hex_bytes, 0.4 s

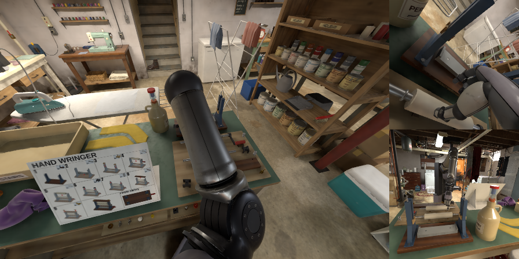R -8 571 549, 6 100 -2, 8 2 100, 39, tips 13 4 104, 12 75 105, 5 36 62, -8 34 55. Base. Head -56 46. Camera 683, 0 72 70, 100 0 0

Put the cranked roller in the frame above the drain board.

63B80989E9A95BD68E81F800800800800800800800800800800800800800800800800800
